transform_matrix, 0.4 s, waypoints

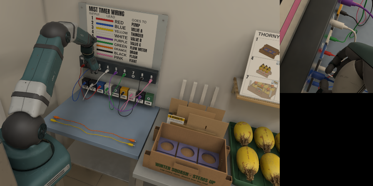R 692 321 212, 28 69 -67, 7 -71 -70, 7, tips 17 31 106, 18 63 108, 7 43 71. Camera -190 -500 779, 76 39 -52, 50 -86 9
matrix: 0.957 0.067 0.284 0.692 -0.155 -0.707 0.690 0.321 0.247 -0.704 -0.665 0.212; gripper: 0.007; thumb: 0.017 0.031 0.106; index: 0.018 0.063 0.108; middle: 0.007 0.043 0.071

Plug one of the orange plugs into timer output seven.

matrix: 0.956 0.176 0.233 0.637 -0.040 -0.711 0.703 0.303 0.289 -0.681 -0.673 0.255; thumb: 0.018 0.031 0.106; index: 0.019 0.063 0.108; middle: 0.007 0.044 0.074
